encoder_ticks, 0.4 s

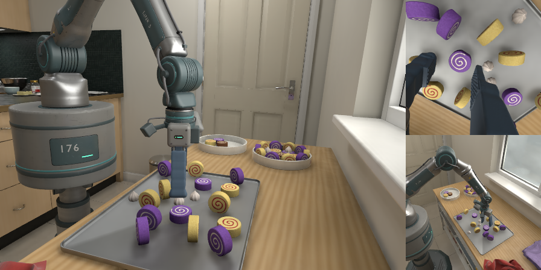R joints -16 48 98 0 34 -43, 580 153 81, 0 0 -100, -86 52 0, 61. Torso joints 231. Base. Camera 1081 -135 335, -79 56 -23, 57 82 3
1871,2591,3169,2047,2432,1557,61,231,0,0,2048

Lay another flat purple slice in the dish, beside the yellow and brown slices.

1871,2605,3163,2048,2424,1555,61,231,0,0,2048
